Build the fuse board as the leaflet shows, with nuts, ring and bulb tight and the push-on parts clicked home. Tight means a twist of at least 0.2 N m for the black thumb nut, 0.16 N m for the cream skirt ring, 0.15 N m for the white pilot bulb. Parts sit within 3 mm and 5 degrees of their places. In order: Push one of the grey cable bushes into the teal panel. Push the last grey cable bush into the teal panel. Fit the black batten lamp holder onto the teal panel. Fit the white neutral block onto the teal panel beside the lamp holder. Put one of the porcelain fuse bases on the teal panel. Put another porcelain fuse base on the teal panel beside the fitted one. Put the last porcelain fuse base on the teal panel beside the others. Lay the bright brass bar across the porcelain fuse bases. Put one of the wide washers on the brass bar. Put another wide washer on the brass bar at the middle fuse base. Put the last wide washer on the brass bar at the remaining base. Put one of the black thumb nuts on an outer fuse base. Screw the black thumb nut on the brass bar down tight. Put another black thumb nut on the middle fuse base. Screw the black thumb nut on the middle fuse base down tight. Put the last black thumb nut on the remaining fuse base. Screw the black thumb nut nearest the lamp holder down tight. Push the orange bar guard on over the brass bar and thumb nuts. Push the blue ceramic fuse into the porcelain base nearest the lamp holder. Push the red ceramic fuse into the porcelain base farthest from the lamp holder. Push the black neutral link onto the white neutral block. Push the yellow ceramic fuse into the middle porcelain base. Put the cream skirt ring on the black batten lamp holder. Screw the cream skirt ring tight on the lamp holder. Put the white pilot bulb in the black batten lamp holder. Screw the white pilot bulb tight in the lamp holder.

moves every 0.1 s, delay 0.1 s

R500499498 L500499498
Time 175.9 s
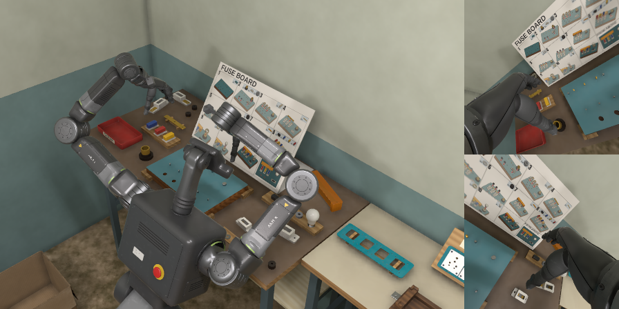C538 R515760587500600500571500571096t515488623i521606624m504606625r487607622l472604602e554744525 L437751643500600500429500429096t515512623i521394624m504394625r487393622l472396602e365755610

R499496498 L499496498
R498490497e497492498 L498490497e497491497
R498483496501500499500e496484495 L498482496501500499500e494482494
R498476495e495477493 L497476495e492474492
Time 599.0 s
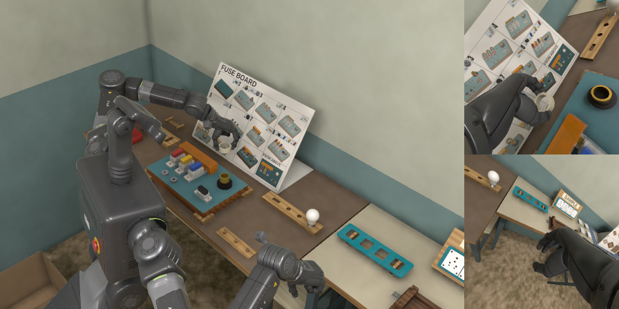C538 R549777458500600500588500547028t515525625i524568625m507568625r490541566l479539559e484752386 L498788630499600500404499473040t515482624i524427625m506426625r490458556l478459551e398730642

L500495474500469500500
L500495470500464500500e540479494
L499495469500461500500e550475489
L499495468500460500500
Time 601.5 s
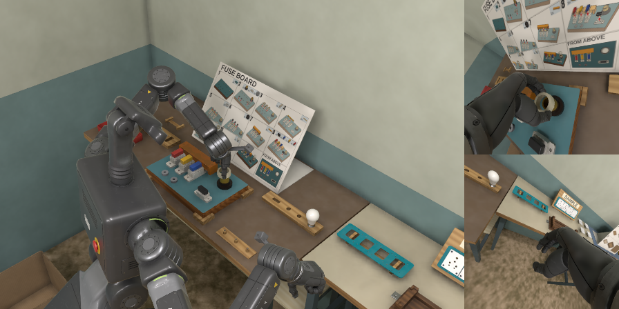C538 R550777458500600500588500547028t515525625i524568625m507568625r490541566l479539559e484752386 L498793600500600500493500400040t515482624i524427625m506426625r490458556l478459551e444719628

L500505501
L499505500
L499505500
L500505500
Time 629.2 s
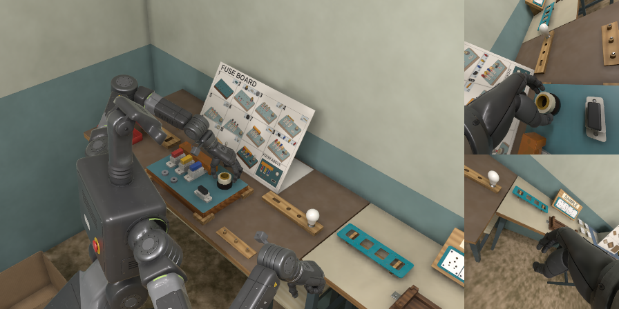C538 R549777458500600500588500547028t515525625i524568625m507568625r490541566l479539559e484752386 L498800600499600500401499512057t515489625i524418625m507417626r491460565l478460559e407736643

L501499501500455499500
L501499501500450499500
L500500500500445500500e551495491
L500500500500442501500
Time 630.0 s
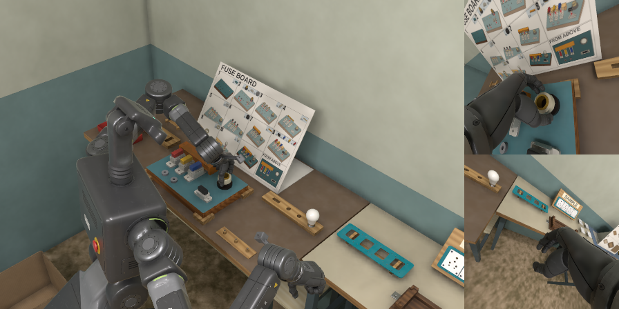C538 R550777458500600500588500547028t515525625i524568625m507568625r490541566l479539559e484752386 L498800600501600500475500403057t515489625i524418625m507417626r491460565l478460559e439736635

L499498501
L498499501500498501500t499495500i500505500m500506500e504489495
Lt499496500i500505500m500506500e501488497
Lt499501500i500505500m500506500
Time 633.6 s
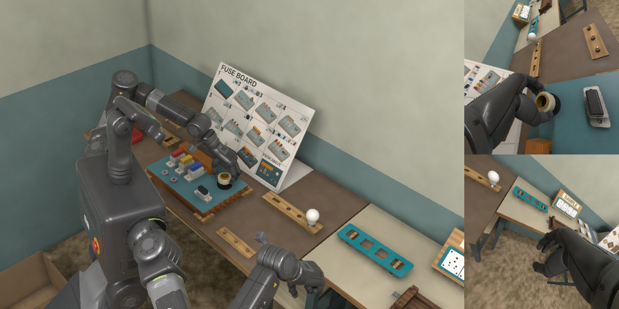C538 R549777458500600500588500547028t515525625i524568625m507568625r490541566l479539559e484752386 L498801600501600500408501540040t518484624i524429625m506429625r490457556l478458551e408731642

hold
hold
L500501501500502501500t497474494i499511498m500510498
L500498501t499491499i500504499m500503499
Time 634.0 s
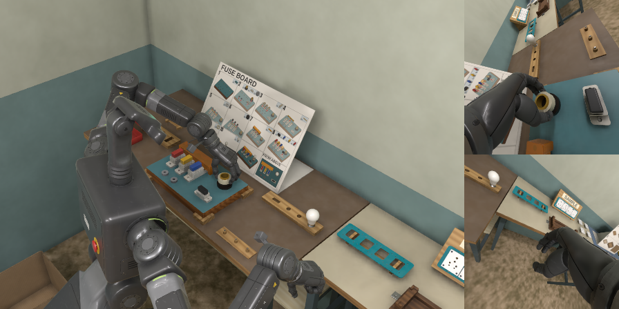C538 R549777458500600500588500547028t515525625i524568625m507568625r490541566l479539559e484752386 L498801600501600501409500541040t517484624i524429625m506429625r490457556l478458551e409731642

L500498501t501501500i500499500m500500499
L500498501500500500500t500501500m500499500
Lt500501500i500499500m500498500
Lt500502500i500498500m500498500
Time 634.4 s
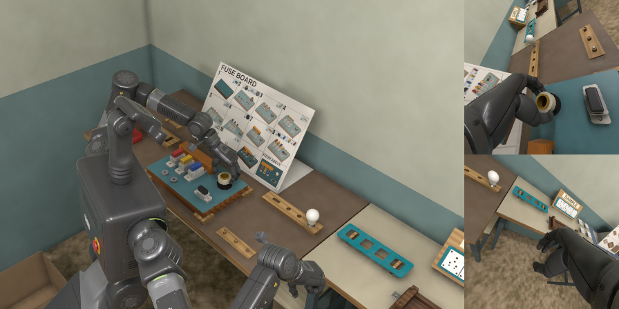C538 R550777458500600500588500547028t515525625i524568625m507568625r490541566l479539559e484752386 L498801600500600501409500542045t518486625i524427625m506427625r490457556l478458551e409731642

Lt499504500i500494500m500494500r500501501l500501501
Lt498505500i499492500m500492500r500500503
Lt498502500r500502506l500502503
L499499500t498499500r500501503l501502506
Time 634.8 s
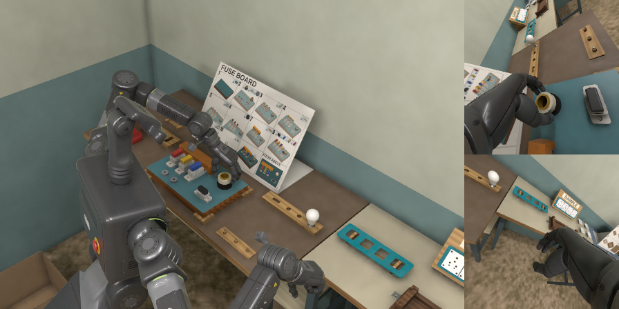C538 R550777458500600500588500547028t515525625i524568625m507568625r490541566l479539559e484752386 L498800600500600501409500542056t517491625i524420625m506420625r490457558l478459552e409731642

L499492500m501499500r500503504l500501504
L500481500r500502503l500500503
L506475497499498500500r500501503l500500502
L514474492499496500500t500501500i500498500m500498500r500500502e512484496
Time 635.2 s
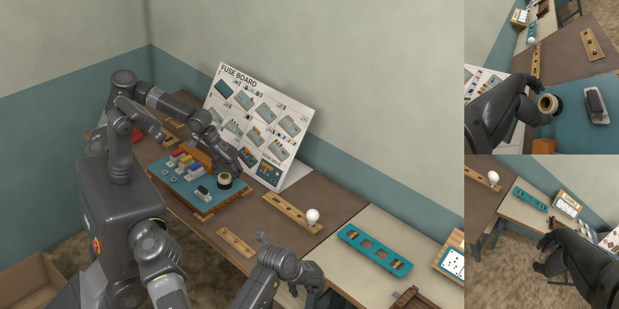C538 R550777458500600500588500547028t515525625i524568625m507568625r490541566l479539559e484752386 L498796600500600501409500542056t515489625i523418625m507418625r490461563l478460558e408730642

L527478484500493500500i500497500m500497500
L538482478500491500500r500499501l501500501
L545488474500489500500t500501500r500499501
L547492472500488500500e555481479
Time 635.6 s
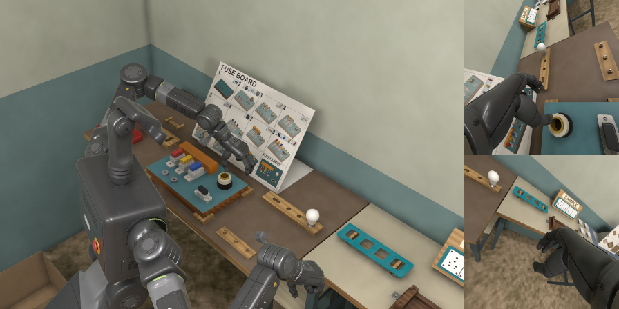C538 R549777458500600500588500547028t515525625i524568625m507568625r490541566l479539559e484752386 L510787593500600500405500532059t515490625i523416625m507416625r490460565l479460559e418723639

L548494472500488500500l500501500e555482474
L547493472500488499500e552486471
L547494472500488499500e549490469
L547493473500488499500e549494465
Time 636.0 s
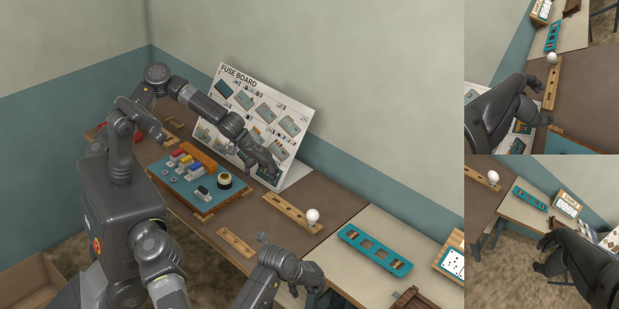C538 R550777458500600500588500547028t515525625i524568625m507568625r490541566l479539559e484752386 L530785581499600500401499515060t515490625i523416625m507415625r490460566l479461559e440716629

L547494473500488499500e547497462
L547494473500487499500e544499459
L548493472500488499500e542502456
L548494472500488499500e540506453
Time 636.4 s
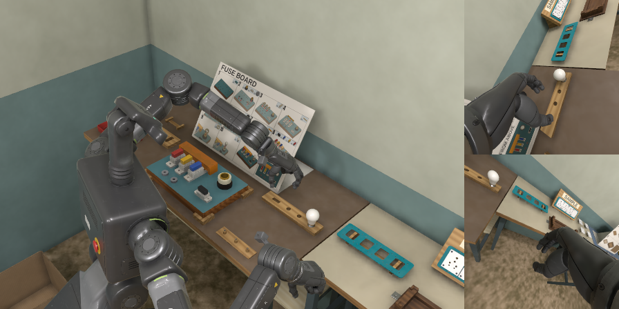C538 R550777458500600500588500547028t515525625i524568625m507568625r490541566l479539559e484752386 L550782569500600500400500498060t515490625i523416625m507415625r490460566l479461559e459714613

L546497473500488499500
L542502476501489499500
L533510481501491499500e528528463
L522518488500494499500e520531477
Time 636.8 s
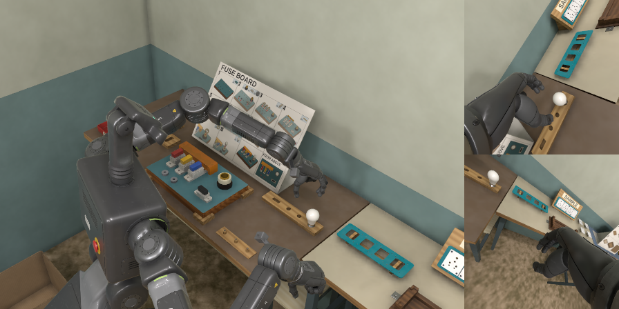C538 R550777458500600500588500547028t515525625i524568625m507568625r490541566l479539559e484752386 L569782558500600500402500482060t515490625i523416625m507415625r490460566l479461559e474718594

L510521496500497500500e510527491
L503518500e507522497
L499511501e503515501
hold
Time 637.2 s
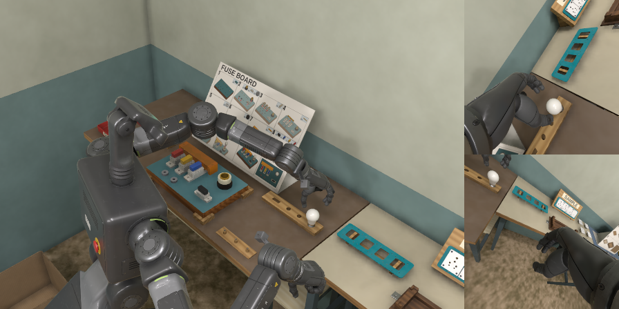C538 R550777458500600500588500547028t515525625i524568625m507568625r490541566l479539559e484752386 L573790555499600500402499478060t515490625i523416625m507415625r490460566l479461559e480729588

hold
hold
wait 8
L498499501
hold
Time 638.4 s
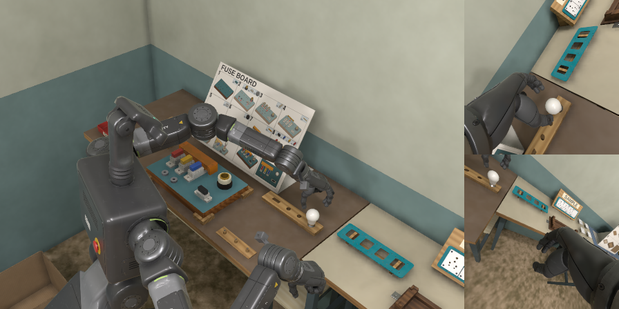C538 R550777458500600500588500547028t515525625i524568625m507568625r490541566l479539559e484752386 L573791555500600500402500478060t515490625i523416625m507415625r490460566l479461559e480731589

hold
hold
L497507500
L496516500e500517505
L496522500e500524506
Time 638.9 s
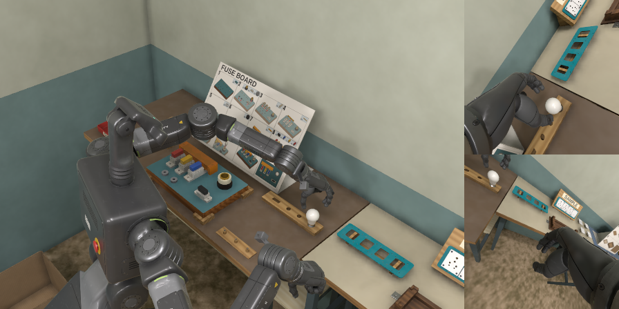C538 R550777458500600500588500547028t515525625i524568625m507568625r490541566l479539559e484752386 L573791555500600500402500478060t515490625i523416625m507415625r490460566l479461559e480731589

L498523501e500525504
L499521500e501525501
L499517500t500498499i500503500m500503500e501523500
L499508500500501499500t500496499i500506500m500505500e500515501
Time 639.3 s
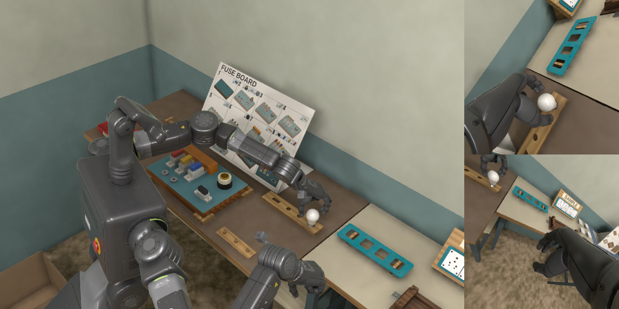C538 R550777458500600500588500547028t515525625i524568625m507568625r490541566l479539559e484752386 L572801555500600500402500479060t515490625i523416625m507415625r490460566l479461559e480741591

Lt500495500m500505500e499509502
L498499500t499495500i500505500m500505500
L498499501500499500500t499496500i500504500m500505500
Lt500496500i500504500m500505500e501504498
